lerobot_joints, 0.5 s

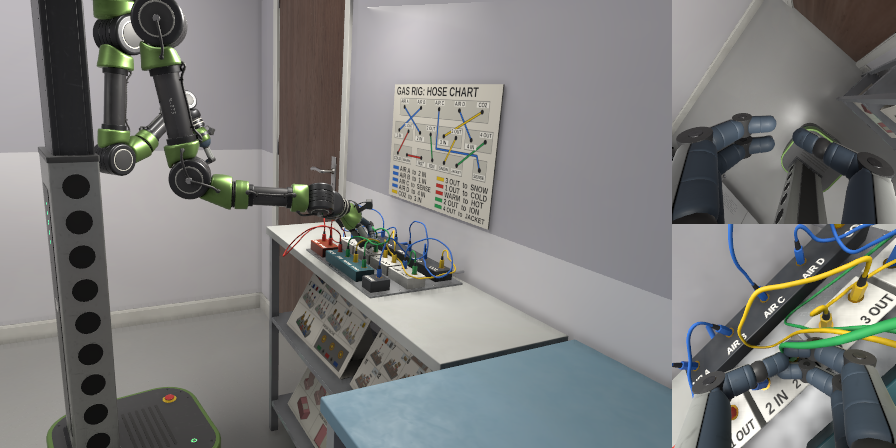R joints 22 3 83 58 -39 71, 632 -393 910, 61 -32 -73, -68 -69 -27, 0, tips 0 -4 127, 12 8 130, -12 -1 128. L joints 26 -14 140 27 -109 100, 358 342 1057, 11 33 -94, 48 -84 -24, 16, tips 0 17 130, 12 -16 131, -12 -16 130. Torso joints 743. Base. Camera -287 -1556 1334, 54 81 -24, 84 -55 3
{"right_j1.pos": 22.3, "right_j2.pos": 3.1, "right_j3.pos": 83.2, "right_j4.pos": 57.6, "right_j5.pos": -38.5, "right_j6.pos": 70.8, "right_grip.pos": 0, "right_thumb_x.pos": 0.0, "right_thumb_y.pos": -3.9, "right_thumb_z.pos": 127.1, "right_index_x.pos": 11.5, "right_index_y.pos": 7.8, "right_index_z.pos": 130.4, "right_middle_x.pos": -11.5, "right_middle_y.pos": -0.7, "right_middle_z.pos": 127.8, "left_j1.pos": 25.8, "left_j2.pos": -14.1, "left_j3.pos": 140.3, "left_j4.pos": 27.2, "left_j5.pos": -109.5, "left_j6.pos": 100.2, "left_grip.pos": 13, "left_thumb_x.pos": 0.0, "left_thumb_y.pos": 17.1, "left_thumb_z.pos": 129.8, "left_index_x.pos": 11.5, "left_index_y.pos": -16.0, "left_index_z.pos": 130.7, "left_middle_x.pos": -11.5, "left_middle_y.pos": -16.1, "left_middle_z.pos": 130.5, "t1.pos": 743.0, "forward.pos": 0.0, "left.pos": 0.0, "turn_left.pos": 0.0}

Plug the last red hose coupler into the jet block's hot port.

{"right_j1.pos": 22.8, "right_j2.pos": 3.3, "right_j3.pos": 81.5, "right_j4.pos": 59.0, "right_j5.pos": -38.4, "right_j6.pos": 69.1, "right_grip.pos": 0, "right_thumb_x.pos": 0.0, "right_thumb_y.pos": 13.0, "right_thumb_z.pos": 113.6, "right_index_x.pos": 11.5, "right_index_y.pos": -8.3, "right_index_z.pos": 120.0, "right_middle_x.pos": -11.5, "right_middle_y.pos": -10.9, "right_middle_z.pos": 119.9, "left_j1.pos": 25.6, "left_j2.pos": -13.9, "left_j3.pos": 140.4, "left_j4.pos": 27.1, "left_j5.pos": -109.6, "left_j6.pos": 100.5, "left_grip.pos": 13, "left_thumb_x.pos": 0.0, "left_thumb_y.pos": 17.6, "left_thumb_z.pos": 130.0, "left_index_x.pos": 11.5, "left_index_y.pos": -15.5, "left_index_z.pos": 131.1, "left_middle_x.pos": -11.5, "left_middle_y.pos": -15.3, "left_middle_z.pos": 130.9, "t1.pos": 742.4, "forward.pos": -0.1, "left.pos": -0.1, "turn_left.pos": 0.0}
